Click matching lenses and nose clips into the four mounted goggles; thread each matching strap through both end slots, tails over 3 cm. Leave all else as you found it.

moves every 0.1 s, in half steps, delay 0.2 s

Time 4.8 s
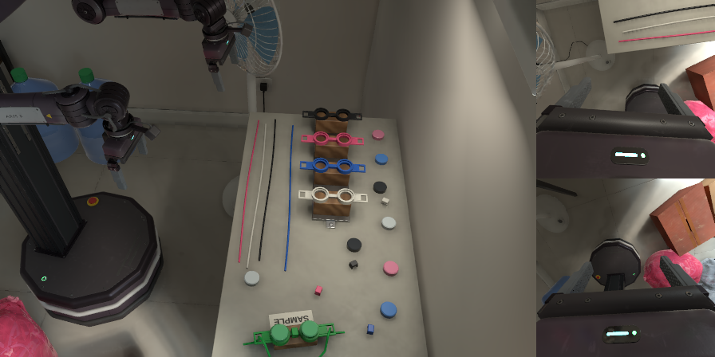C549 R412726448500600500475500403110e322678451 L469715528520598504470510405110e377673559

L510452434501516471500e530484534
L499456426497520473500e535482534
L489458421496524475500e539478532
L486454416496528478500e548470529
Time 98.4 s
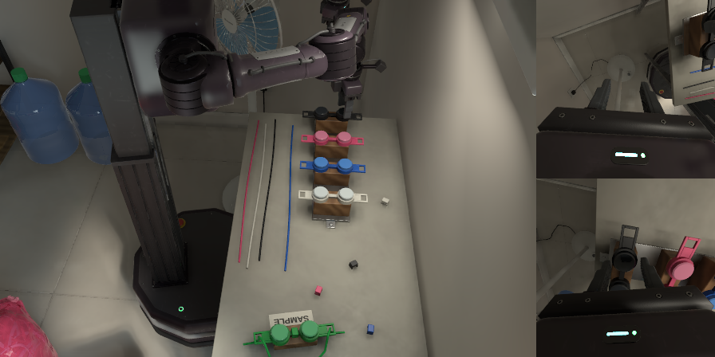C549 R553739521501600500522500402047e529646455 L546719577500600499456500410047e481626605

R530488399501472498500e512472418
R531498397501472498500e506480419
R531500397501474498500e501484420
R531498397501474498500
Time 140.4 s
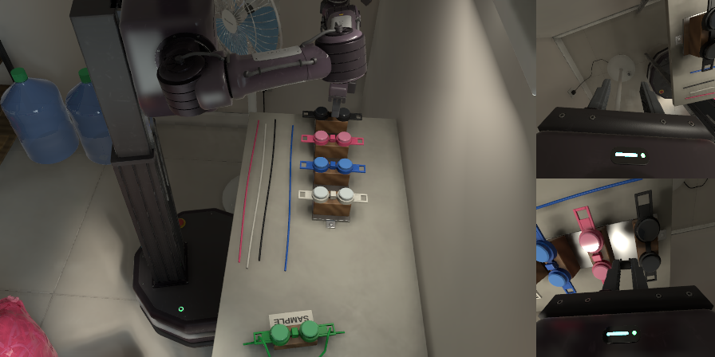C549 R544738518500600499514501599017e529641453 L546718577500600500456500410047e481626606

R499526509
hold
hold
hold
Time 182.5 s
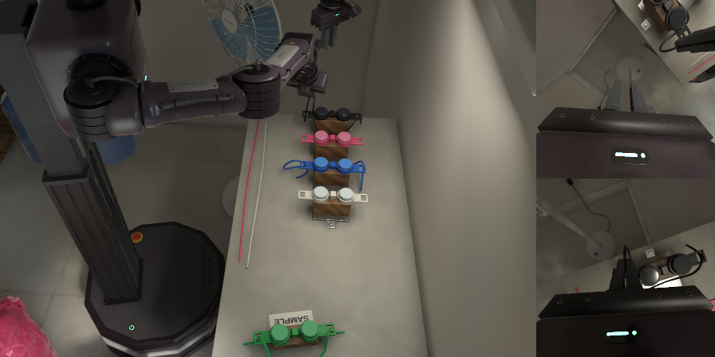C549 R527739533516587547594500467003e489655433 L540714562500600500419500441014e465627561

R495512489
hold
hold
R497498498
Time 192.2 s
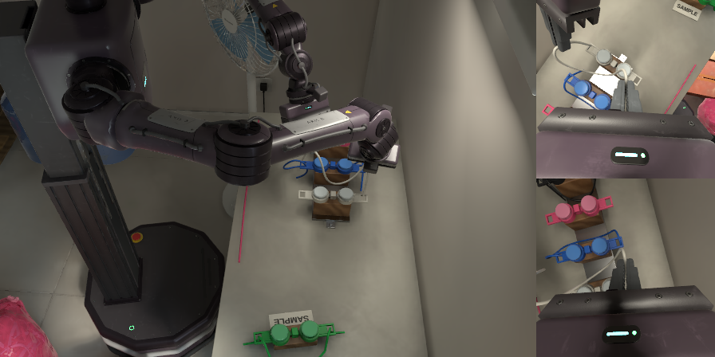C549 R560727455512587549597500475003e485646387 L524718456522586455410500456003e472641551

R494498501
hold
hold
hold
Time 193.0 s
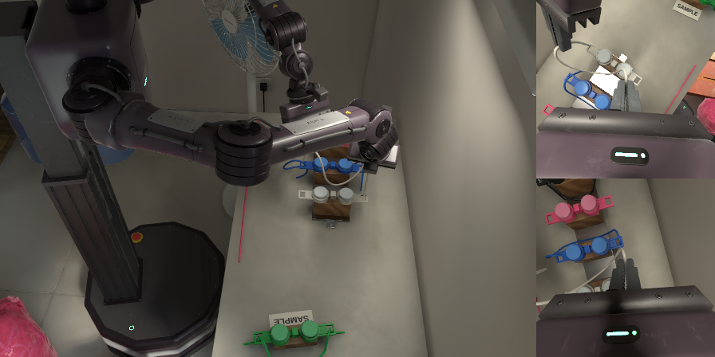C549 R560727455512587549597500475003e485646387 L524718456522586455410500456003e472641551

R495506507
R496514502
R497522498
R496530492
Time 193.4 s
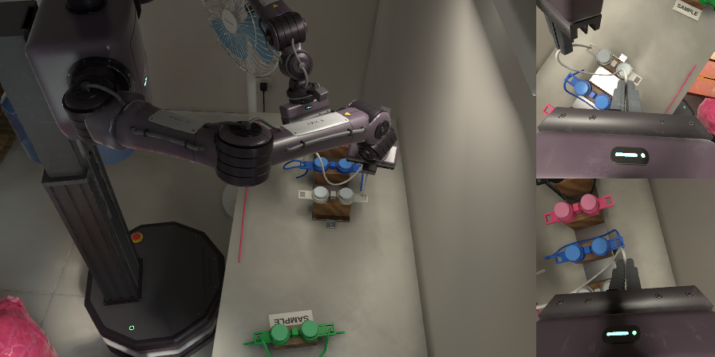C549 R560730455512587549597500476003e485647387 L524718456522586455410500456003e472641551

R494536488
R494542484
R492548480
R493538483
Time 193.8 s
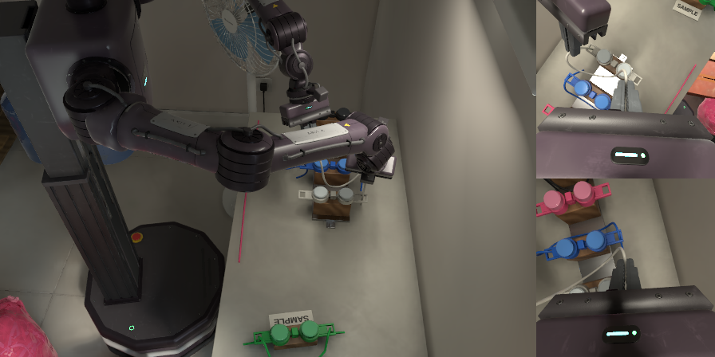C549 R559739452512587549597500476003e485651387 L524718456522586455410500456003e472641551

R495526487
R495512494
hold
hold
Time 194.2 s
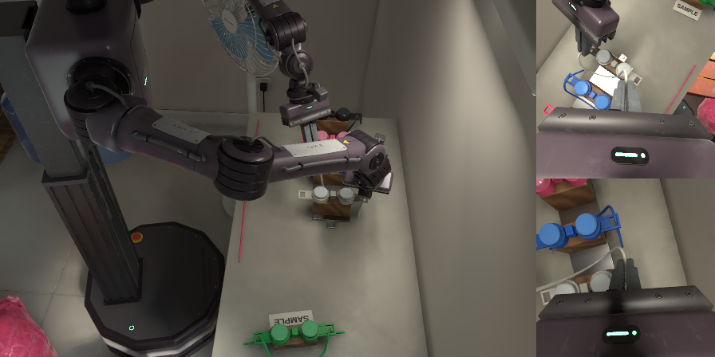C549 R558745449512587549597500475003e485655386 L524718456522586455410500456003e472641551

hold
hold
R498496503
hold
hold
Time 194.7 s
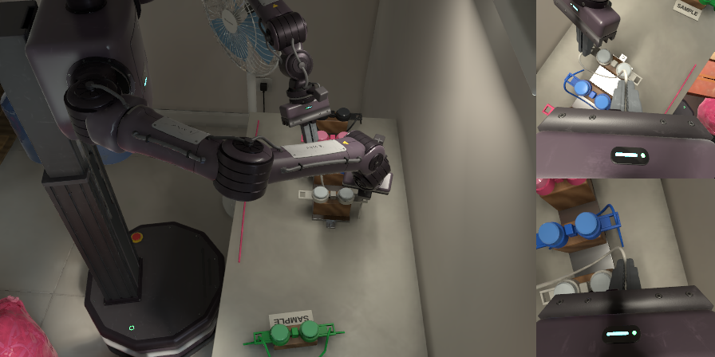C549 R558744450512587549597500475003e485654386 L524718456522586455410500456003e472641551

hold
R497498500498500499511
hold
hold
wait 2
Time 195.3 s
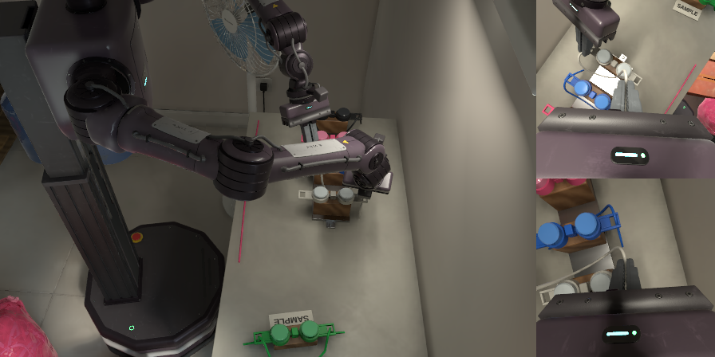C549 R558744450512587548597500475003e485654386 L524718456522586455410500456003e472641551

hold
R496492499
R494472491
R488450482
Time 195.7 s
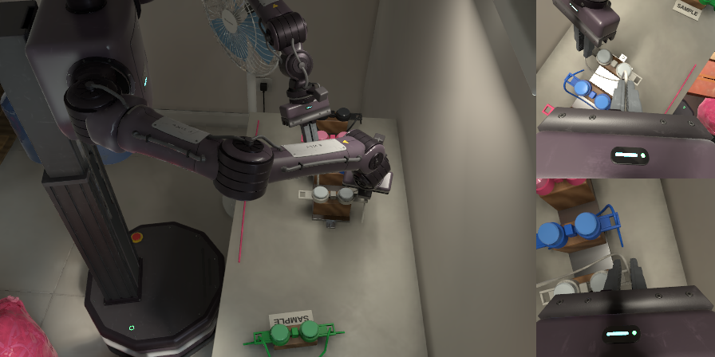C549 R558744449512587548597500475014e485654386 L524718456522586455410500456003e472641551

R464442475497498500500
R438446473494498501500
R416466470486494502500e469466454
R402486465478490504500e470470456
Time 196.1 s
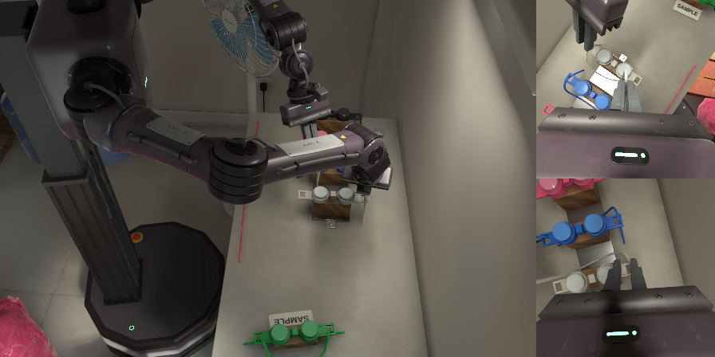C549 R551733444512588546597499476014e479648376 L524718456522586455410500456003e472641551

R397498462478490504500e467478460
R396502460479492505500
R396502460480492503500
R396502460480492503500
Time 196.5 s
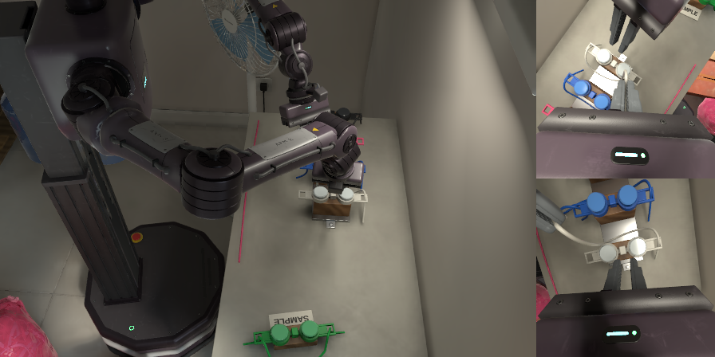C549 R532731437508594534598498482014e470643365 L524718456522586455410500456003e472641551

R397500462480492503500
R396500463480492503500
R396500463480492503500e467496477
R397500462479492505500e471494479
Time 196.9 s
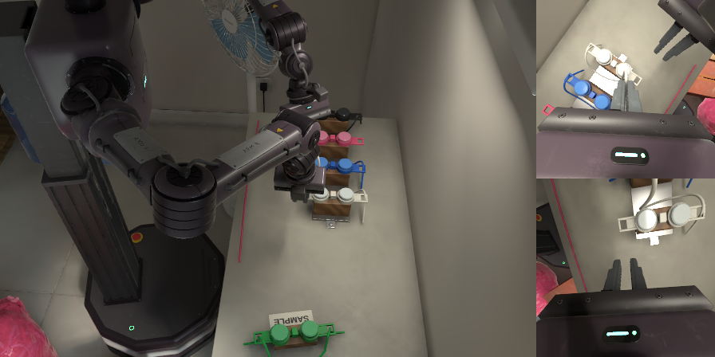C549 R510731428505598521599498488014e461643357 L524718456522586455410500456003e473641551

R398502460477492505500e479500485
R403504461475492504500e487502491 L497498498
R423506470483494503500e485504490 L496500475
R447508482 L495502448
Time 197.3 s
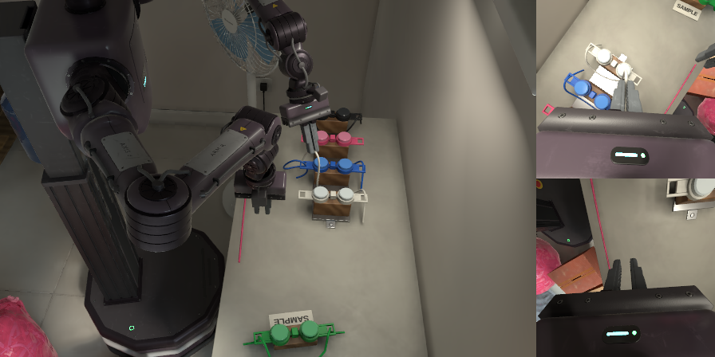C549 R485732418501600502600499495014e454643353 L524718456522586455410500456003e473642551

R470506491 L493510424
R488502496 L492522418
L493536444
L496542478
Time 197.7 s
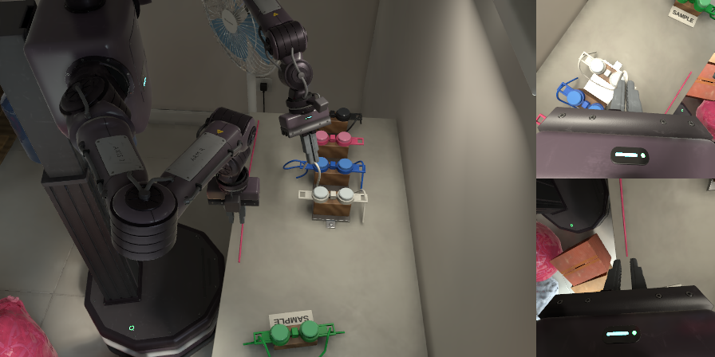C549 R478733415501600500600499496014e451644350 L523721440522587455410500457003e476644538

R498498506 L497526498
hold
hold
hold
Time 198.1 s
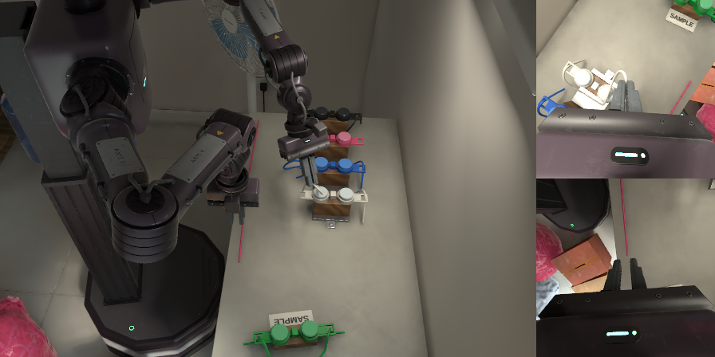C549 R478733415500600500600500497014e451644351 L523727437522586455410500456003e476648535

hold
hold
R499500502
R500500500
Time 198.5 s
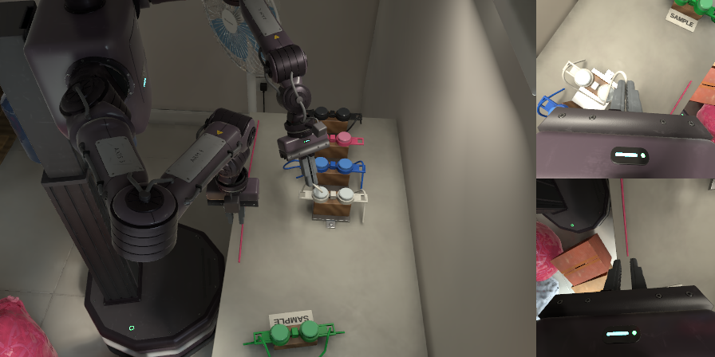C549 R478734415500600500600500496014e451644351 L523727437522586455410500456003e476648534

hold
hold
hold
L497500500
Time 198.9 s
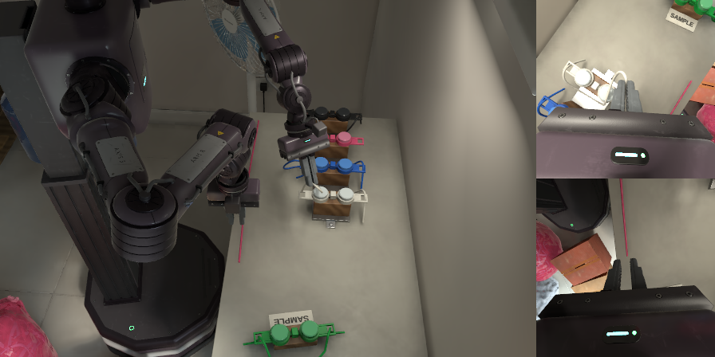C549 R478734415500600500600500496014e451644350 L523727437522586455410500456003e476648534

L497504500
L497504500
L497504500
L498514503
L497524505
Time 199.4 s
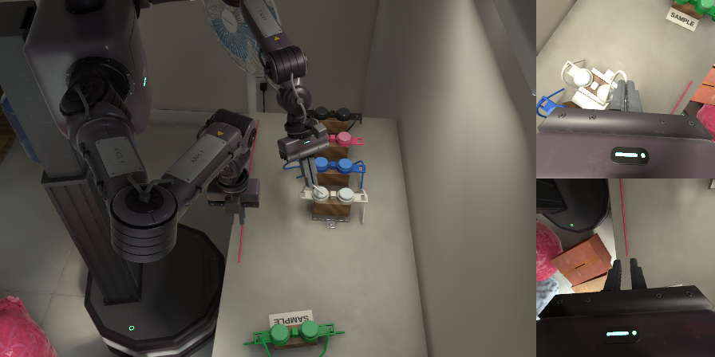C549 R478734415500600500600500496014e451644350 L523728437522586455410500456003e476649534

L494530508e502512497
L492536511
L490542517
L489546519
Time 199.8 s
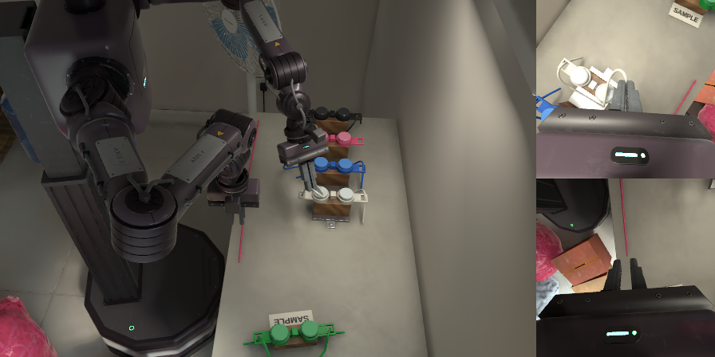C549 R478734415500600500600500496014e451644350 L522735438522586455410500456003e476652535

L489540519
L491526516
L494512508
hold
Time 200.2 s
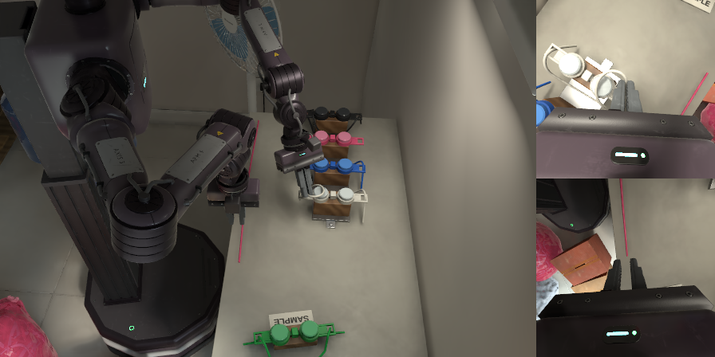C549 R478734415500600500600500496014e451644350 L521744442522586455410500456003e476656537

hold
hold
L498498503
hold
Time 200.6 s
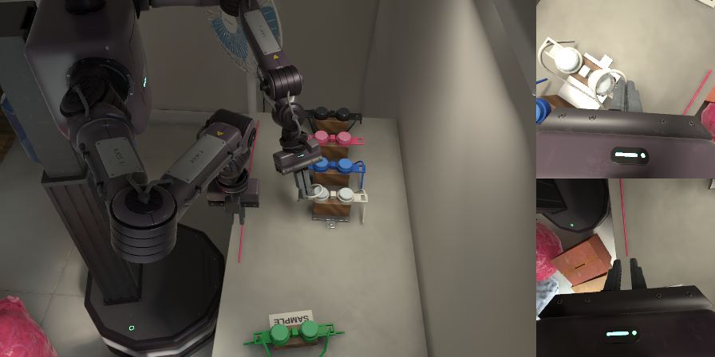C549 R478734415500600500600500496014e451644350 L520744442522586455410500456003e476657537

hold
L499498502500500500511
hold
hold
hold
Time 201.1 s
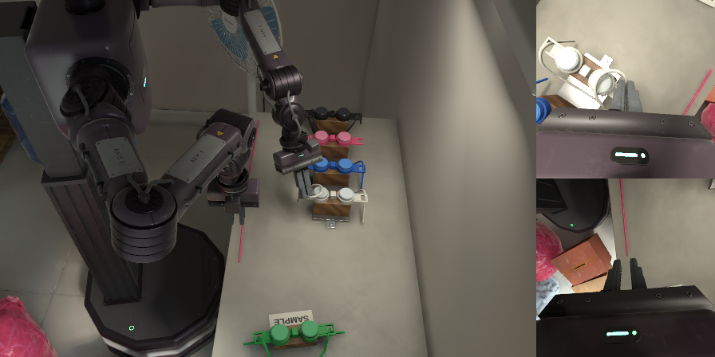C549 R478734415500600500600500496014e451644350 L520744442522586455410500456008e476657537

R498500503 L496496502
R498508516 L493478510
R500520532 L491454520
R500544534 L482444539502502501500e496462537
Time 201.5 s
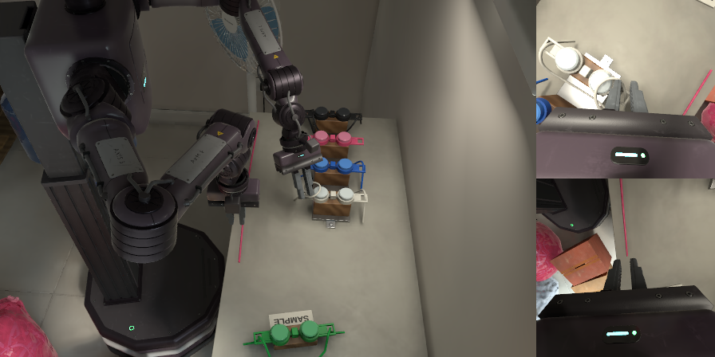C549 R478734415500600500600500496014e453644351 L520744442522587455410500456014e476656539

R499568529e549512532 L471444558504504501500e490454552
R499580519e542522530 L460462577510512503500e486460554
R499582509e530528524 L455484591517518504500e483466552
R498570503e517534514 L451498600519520504500e478470555
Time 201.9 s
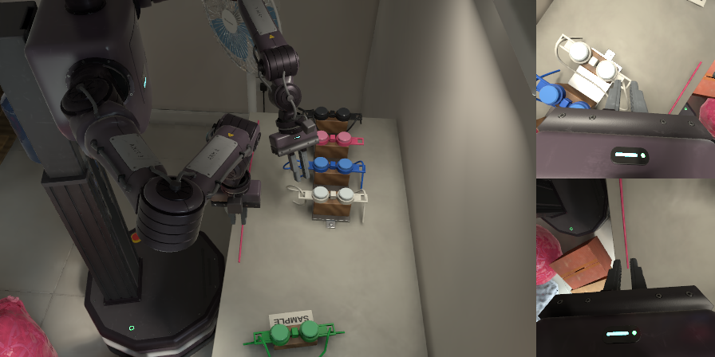C549 R479748422500600499600500496014e463647358 L515731455520588457408501460014e473647550

R497550500e505534506 L450500602519520504500e474474558
R497526500e500524500 L450502602518518503500e472474554
L450502602517518504500e469472551
L452500603517518504500
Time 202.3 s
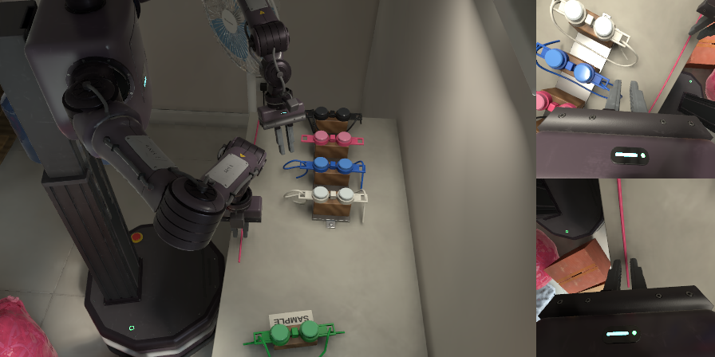C549 R478760422500600500600500497014e465653360 L505731477512594468403504474014e467640563

L452502603518516503500
L453510601518518503500
L452520599519520504500
L456542589521520505500e482498522
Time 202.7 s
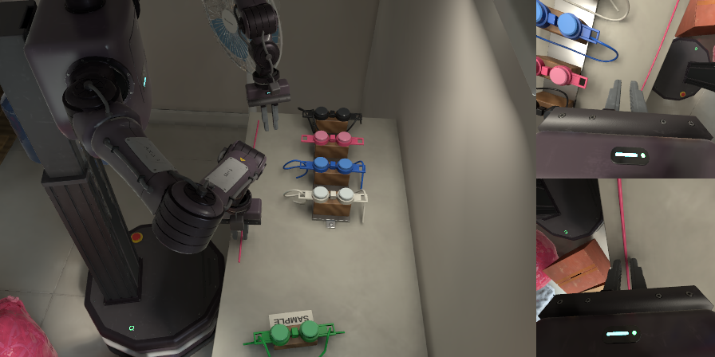C549 R478760422500600500600500496014e465654360 L495732496507597477401504486014e459636575

L464564575521520505500e498510506
L477584553518518503500e516526487
L485594531515516503500e528544478
L492582514513512502500e527560475
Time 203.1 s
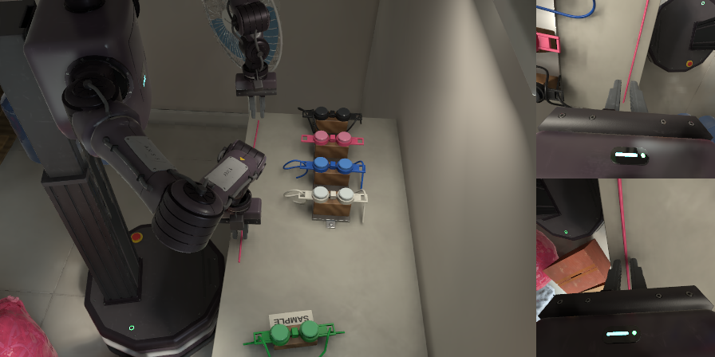C549 R478760422500600500600500496014e465654360 L487746516502600493400502503014e457638578

L497564505509508501500
L496534502504504501500
L497508500
L497500500
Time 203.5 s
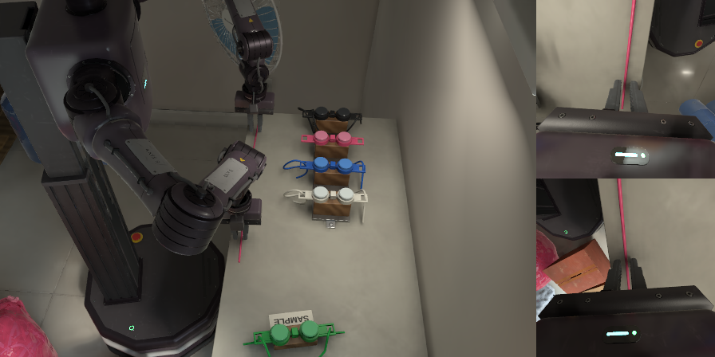C549 R478760422500600500600500496014e464654359 L486760518499600500401499510014e462648573

hold
R499500502e508490506 Le503494495
R499504512 L499502492
R501508523 L498508479
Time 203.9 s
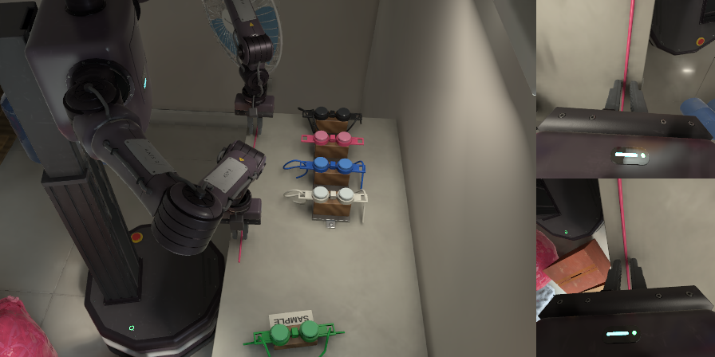C549 R478760422500600500600500496014e465654360 L486760518499600500401499510014e462647573

R502512526 L496514478
R501512523 L497512480500502497500
R498512513 L496512488
R498508506 L496510495500500500500
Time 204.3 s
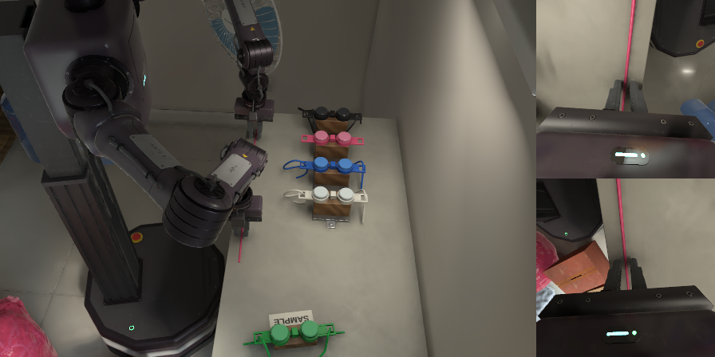C549 R479763427500600500600500496014e470655365 L486763513500600500401500511014e464650570

R497504500
L499500502
hold
R498502499500500500486 L499500502500500500486
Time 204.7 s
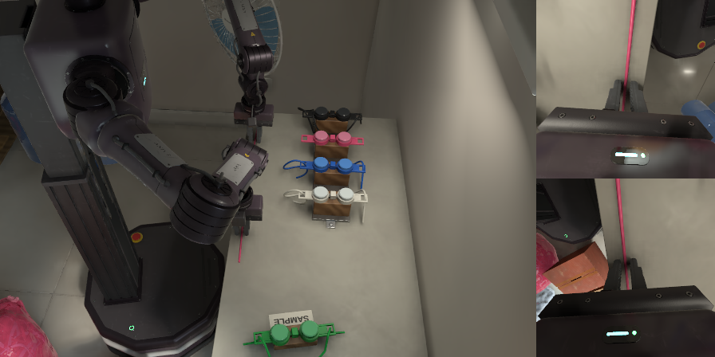C549 R479764428500600500600500496014e470656365 L486764512500600500401500511014e465651569

hold
hold
hold
hold
hold
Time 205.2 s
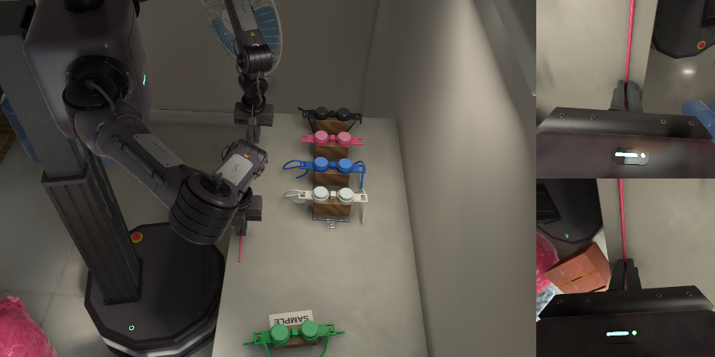C549 R478764428500600500600500497003e470656365 L486764513500600500401500511003e465651569

R503474502 L498472499
R502444504501502498500 L500442497
R497416508507500500500 L497416493492500501500e481456523
R496400509514500500500e457460460 L494402491484500501500e467448540
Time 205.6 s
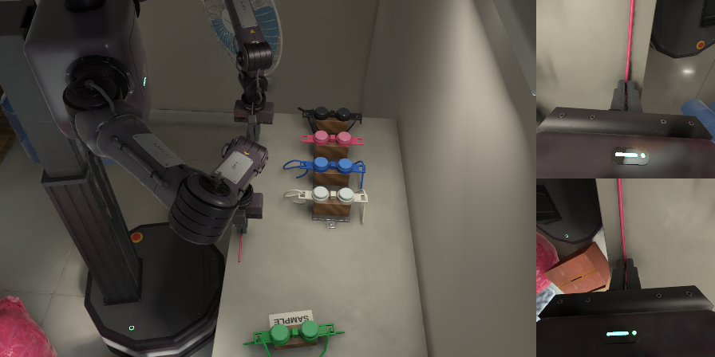C549 R479756428500600501600500496003e469653364 L486756512500600499401500511003e464647570

R497394510518504498500e448460456 L494394491482496502500e459452544
R501394513520508499500 L499394492479490502500e453460545
R510398517520510499500 L503398495479488502500e451468541
R523402526520510499500 L508402496482488502500e456472535
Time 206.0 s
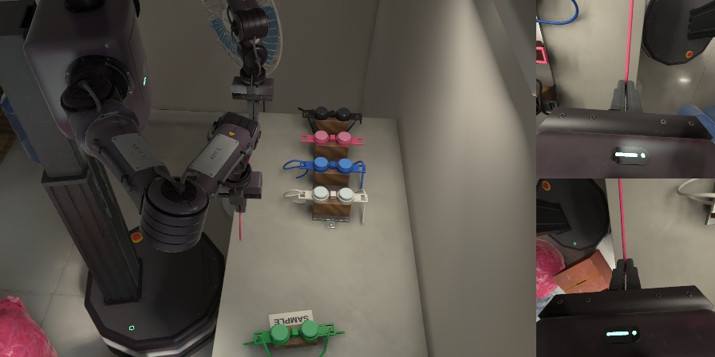C549 R480733431502599516600499492003e457646354 L486733510500599484400501506003e455637580

R540418541518510498500 L517418497482490502500e463482528
R557438555518510498500 L525440496480490501500e471496524
R569462566520508497500 L530464496480488501500e479508519
R575482570520508497500 L531484498481488499500e484514516
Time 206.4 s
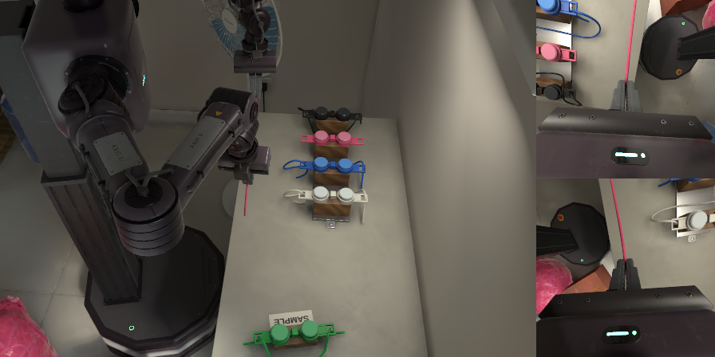C549 R488718438505596527599500485003e455641353 L489717509501596472400500498003e446633587

R577492571520510497500 L531494498480488498500e484518516
R575494570521510495500 L531496498480488498500e486516512
R574496569519510494500 L531496498481488496500
R575498568519510494500 L530496496482488497500
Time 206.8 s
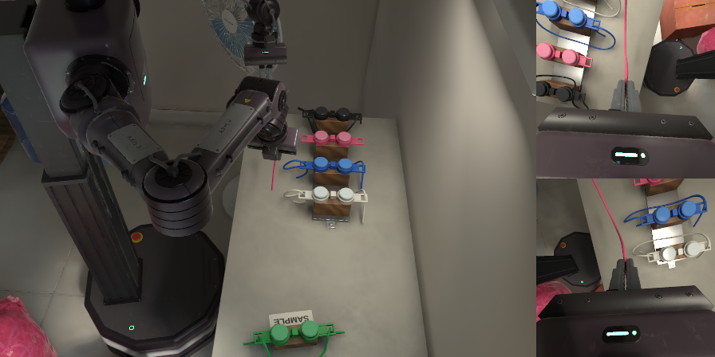C549 R507715456510590542597500478003e465641360 L498715508505590456401500488003e442636590

R576498569512510496500 L531498498490488497500
R576500566504512498500 L532498500496488499500
R576500566500512497500e556494576 L530498502500490500500
R575500563500510497500e549492579 L530498502500490500500
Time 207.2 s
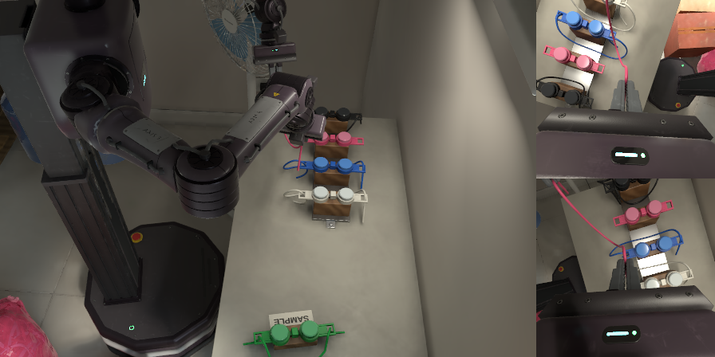C549 R525715471515587548595500470003e476642372 L505715508510586451402500479003e442638591

R575498563501510498500 L532498500501488498500
R574498562500510500500 L530498499501488498500
R574498562498510499500 L530498499500488500500
R574498565500510497500 L530500502500488500500
